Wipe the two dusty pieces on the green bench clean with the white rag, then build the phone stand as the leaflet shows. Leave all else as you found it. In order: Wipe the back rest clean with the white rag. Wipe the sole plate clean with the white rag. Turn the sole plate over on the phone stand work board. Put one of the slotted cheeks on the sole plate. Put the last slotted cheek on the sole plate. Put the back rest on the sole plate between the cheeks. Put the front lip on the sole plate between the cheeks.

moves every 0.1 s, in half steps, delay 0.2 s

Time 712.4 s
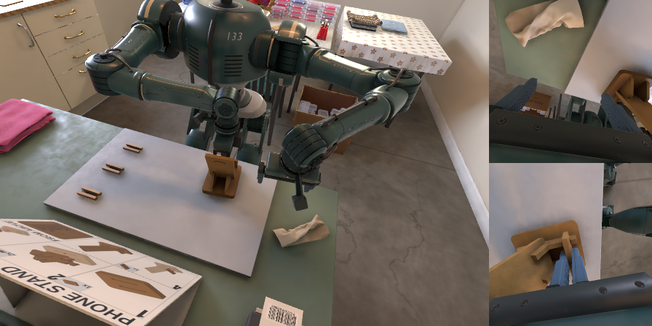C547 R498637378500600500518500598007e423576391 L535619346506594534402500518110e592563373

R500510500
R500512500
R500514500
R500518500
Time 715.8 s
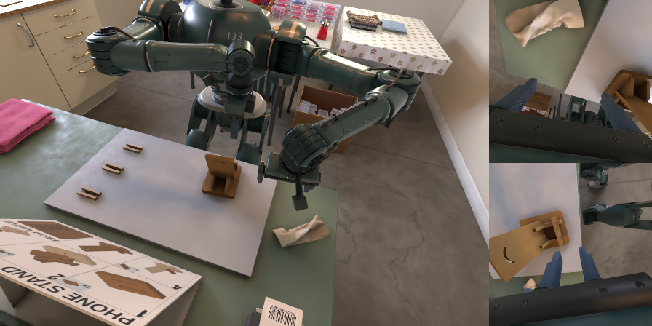C547 R504611384500600500518500598030e429562391 L535619346506594534402500518110e592563373

done
